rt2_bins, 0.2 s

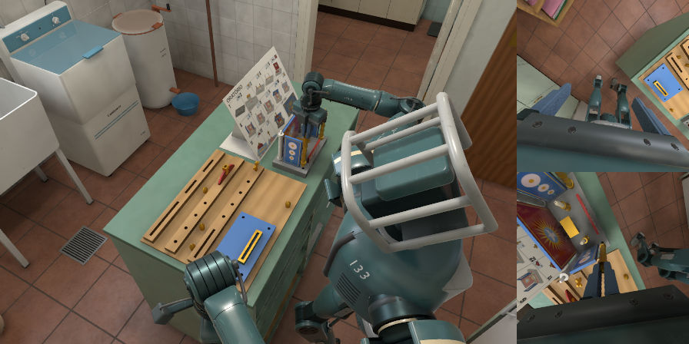R 115 -574 214, 0 0 -100, -70 72 0, 7. L 391 145 400, 0 0 -100, 0 -100 0, 110. Base. Camera 331 391 1108, -3 -66 -75, -100 5 -1

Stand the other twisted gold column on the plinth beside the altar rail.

0 126 126 125 128 128 128 255 128 128 128 128 128 128 0 128 128 128
